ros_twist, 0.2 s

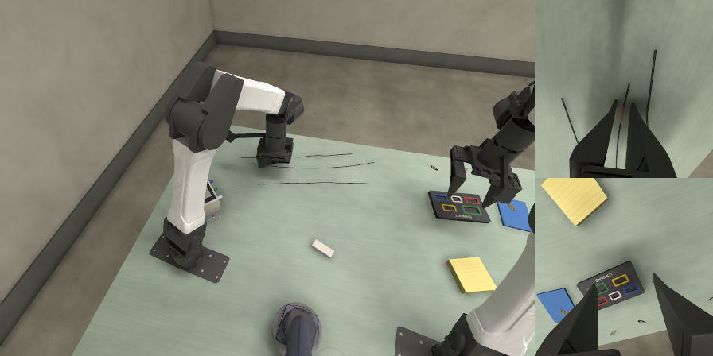R 397 -293 118, -6 2 -100, -4 100 3, 75. L 405 246 12, 0 0 -100, 98 18 0, 19. Camera -91 28 638, 57 23 -79, 37 -93 0

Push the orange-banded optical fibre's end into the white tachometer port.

right_twist: {linear: {x: 0.000, y: 0.000, z: 0.000}, angular: {x: 0.00, y: 0.00, z: 0.00}}
right_gripper: {position: 0.075}
left_twist: {linear: {x: 0.000, y: 0.000, z: 0.000}, angular: {x: 0.00, y: 0.00, z: 0.00}}
left_gripper: {position: 0.017}
